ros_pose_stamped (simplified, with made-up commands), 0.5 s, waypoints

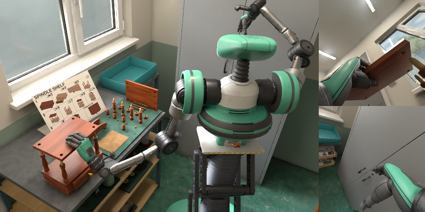R 556 -168 571, 0 0 -100, 100 0 0, 96, tips 15 -12 123, 21 106 124, 4 106 125, -13 107 122, -28 104 102. L -28 744 260, 51 86 4, -2 5 -100, 9, tips 16 -30 128, 25 -54 124, 4 -54 124, -12 -54 121, -27 -53 108. Base. Camera -993 400 1112, 82 -5 -57, -4 -100 3
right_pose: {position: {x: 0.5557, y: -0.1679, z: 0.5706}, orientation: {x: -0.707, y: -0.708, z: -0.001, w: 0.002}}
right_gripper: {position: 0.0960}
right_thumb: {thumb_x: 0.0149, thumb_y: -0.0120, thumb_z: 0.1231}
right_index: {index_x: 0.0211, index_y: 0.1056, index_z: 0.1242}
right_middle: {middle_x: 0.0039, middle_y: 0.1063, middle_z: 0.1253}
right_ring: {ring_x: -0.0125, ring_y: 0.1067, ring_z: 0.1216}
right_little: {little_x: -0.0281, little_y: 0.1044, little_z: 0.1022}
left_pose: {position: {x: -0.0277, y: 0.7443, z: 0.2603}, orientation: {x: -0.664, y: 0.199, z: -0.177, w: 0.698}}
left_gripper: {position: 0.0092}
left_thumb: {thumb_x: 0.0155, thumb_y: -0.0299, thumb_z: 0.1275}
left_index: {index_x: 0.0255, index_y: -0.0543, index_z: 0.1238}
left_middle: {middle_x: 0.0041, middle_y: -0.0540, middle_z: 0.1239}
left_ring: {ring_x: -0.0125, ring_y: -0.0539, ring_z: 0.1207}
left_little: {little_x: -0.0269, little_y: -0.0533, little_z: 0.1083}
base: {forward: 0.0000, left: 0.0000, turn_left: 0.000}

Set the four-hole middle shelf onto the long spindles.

right_pose: {position: {x: 0.5558, y: -0.1686, z: 0.5704}, orientation: {x: -0.707, y: -0.708, z: -0.001, w: 0.002}}
left_pose: {position: {x: -0.0258, y: 0.7454, z: 0.2522}, orientation: {x: -0.667, y: 0.215, z: -0.192, w: 0.688}}
left_gripper: {position: 0.0000}
left_thumb: {thumb_x: 0.0155, thumb_y: -0.0503, thumb_z: 0.1227}
left_index: {index_x: 0.0229, index_y: -0.0465, index_z: 0.1204}
left_middle: {middle_x: 0.0049, middle_y: -0.0487, middle_z: 0.1202}
left_ring: {ring_x: -0.0117, ring_y: -0.0519, ring_z: 0.1197}
left_little: {little_x: -0.0274, little_y: -0.0535, little_z: 0.1088}
